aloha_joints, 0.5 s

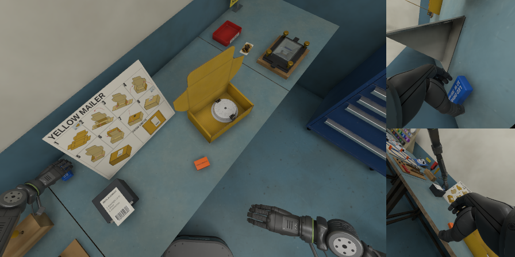R joints 11 66 -23 118 116 -50 -62, 399 -176 166, 9 43 -90, 19 88 44, 50, tips 12 8 104, 18 70 105, 3 71 105, -10 70 103, -23 73 92. L joints 48 67 -75 49 144 -30 -112, 537 595 29, 34 36 -87, -73 68 0, 61, tips 13 -2 104, 18 -76 106, 3 -76 105, -10 -77 102, -24 -78 90. Torso joints 734. Base. Camera 443 12 800, 38 4 -93, 4 -100 -3
[0.844, 1.176, -1.308, 0.855, 2.515, -0.517, -1.955, 0.76, 0.013, -0.002, 0.104, 0.018, -0.076, 0.106, 0.003, -0.076, 0.105, -0.010, -0.077, 0.102, -0.024, -0.078, 0.090, 0.195, 1.155, -0.409, 2.065, 2.031, -0.878, -1.083, 0.62, 0.012, 0.008, 0.104, 0.018, 0.070, 0.105, 0.003, 0.071, 0.105, -0.010, 0.070, 0.103, -0.023, 0.073, 0.092, 0.734, 0.000, 0.000, 0.000]

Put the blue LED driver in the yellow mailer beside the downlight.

[0.803, 1.128, -1.268, 0.788, 2.543, -0.524, -2.012, 0.77, 0.013, -0.002, 0.104, 0.018, -0.076, 0.106, 0.003, -0.077, 0.105, -0.010, -0.077, 0.102, -0.024, -0.079, 0.091, 0.197, 1.154, -0.411, 2.064, 2.030, -0.879, -1.082, 0.61, 0.012, 0.008, 0.104, 0.018, 0.070, 0.105, 0.003, 0.071, 0.105, -0.010, 0.071, 0.103, -0.023, 0.073, 0.092, 0.734, 0.000, 0.000, 0.000]
